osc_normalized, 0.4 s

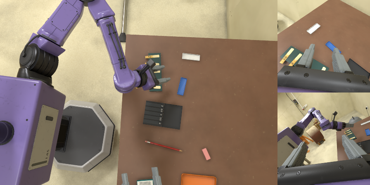R 459 -74 295, -30 95 -7, 89 25 -38, 94. L 509 315 122, 71 39 -58, 50 -86 4, 48. Camera 439 36 1051, -3 20 -98, 99 13 0

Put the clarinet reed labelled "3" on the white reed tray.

[0.000, 0.000, 0.000, 0.000, 0.000, 0.000, -1.00, -0.452, -0.179, -0.318, -0.071, 0.172, 0.177, 0.30]
